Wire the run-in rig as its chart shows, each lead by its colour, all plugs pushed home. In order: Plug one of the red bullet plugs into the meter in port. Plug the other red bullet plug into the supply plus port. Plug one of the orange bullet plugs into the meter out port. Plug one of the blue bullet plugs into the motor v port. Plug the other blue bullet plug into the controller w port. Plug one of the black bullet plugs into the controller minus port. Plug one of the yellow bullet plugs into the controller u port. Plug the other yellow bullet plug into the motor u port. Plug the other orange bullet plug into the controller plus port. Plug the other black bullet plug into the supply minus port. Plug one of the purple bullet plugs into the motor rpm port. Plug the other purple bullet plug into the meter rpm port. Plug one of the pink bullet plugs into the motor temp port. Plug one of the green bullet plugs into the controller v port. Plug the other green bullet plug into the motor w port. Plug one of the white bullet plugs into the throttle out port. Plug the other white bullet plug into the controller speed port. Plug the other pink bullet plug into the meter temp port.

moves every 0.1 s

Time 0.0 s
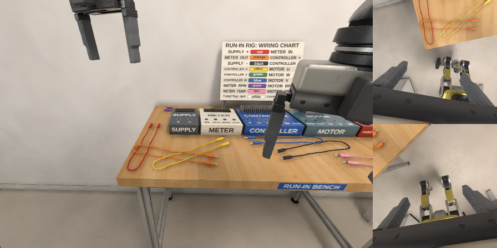C529 R543543287500600500589500455110e599513250 L461515335500600500589500455110e414486287 E527529

hold
R500498500 L500498500
R500493500e500493500 L500493500e500493500
R500486500e500486500 L500487500e500486500
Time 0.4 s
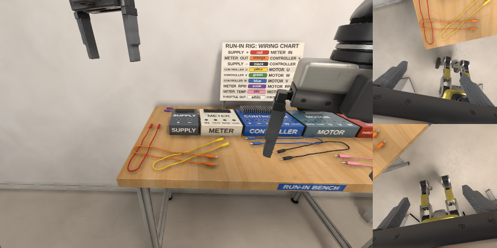C529 R543543287500600500589500455110e599514250 L461514335500600500589500455110e414487287 E527529

R500481500e500481500 L500481500e500481500
R500476500e499478500 L500476500e502479500
R500475500e499477500 L500475500e502478500
R500477500e499478500 L500477500e501478500
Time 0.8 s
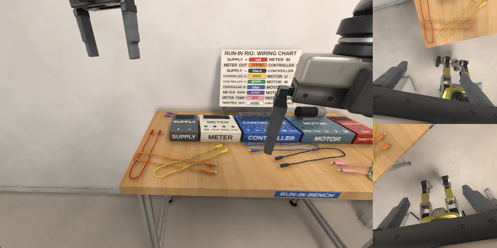C529 R543541287500600500589500454110e599514250 L461513335500600500589500455110e415487287 E527529

R500479500e500479500 L500479500e500479500
R500479500e500479500 L500479500e500479500
R500480500e500480500 L500479500e500479500
R500480500e500480500 L500480500e500479500
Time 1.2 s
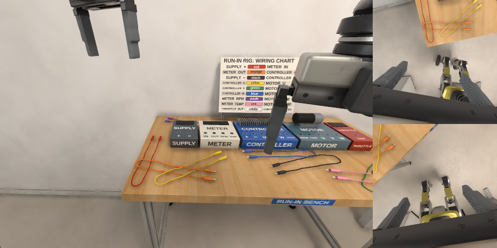C529 R543541287500600500589500455110e599512250 L461513335500600500589500455110e415486287 E527529

R500480500e500480500 L500480500e499480500
R500479500e500479500 L500480500e500479500
R500480500e500479500 L500480500e500479500
R500480500e500480500 L500480500e500479500
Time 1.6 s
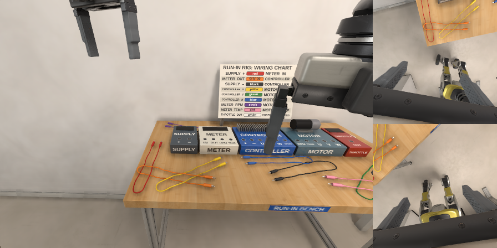C529 R543542287500600500589500455110e599514250 L461513335500600500589500455110e415487287 E527529

R500480500e500480500 L500480500e500480500
R500483500e501481500 L500482500e499481501
R500488500e502484500 L500488500e497484501
hold
